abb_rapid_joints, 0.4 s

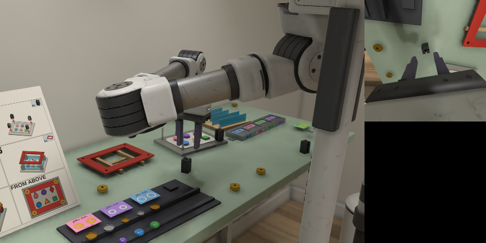R joints -60 77 95 134 103 95 1, 579 -51 89, 0 -1 -100, 96 27 0, 42. Torso joints 689. Base. Camera -99 740 499, 63 -71 -32, -74 -67 3
MoveAbsJ [-59.9,77.0,94.9,133.8,102.9,95.1,0.7], vmax, fine, tool0;
g_MoveTo 42.2;
Set_torso [688.9];
Set_base [0.0,0.0,0.0];

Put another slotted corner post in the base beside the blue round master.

MoveAbsJ [-60.5,76.6,96.7,133.7,104.5,94.5,0.9], vmax, fine, tool0;
Set_base [0.1,-0.1,0.0];
